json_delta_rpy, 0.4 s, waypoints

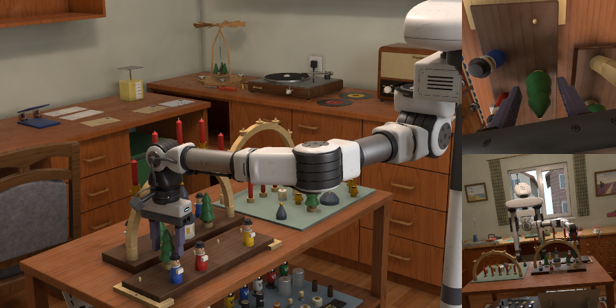R 718 353 71, 2 1 -100, 100 0 2, 55. Base. Camera -143 1484 706, 50 -82 -28, -86 -51 -3

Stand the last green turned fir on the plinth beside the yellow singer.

{"arm": {"position": {"x": -1.3, "y": -4.1, "z": 75.8}, "rotation": {"roll": 0.0, "pitch": 0.2, "yaw": 0.0}}, "base": {"forward": 0.1, "left": 0.0, "turn_left": 0.0}}
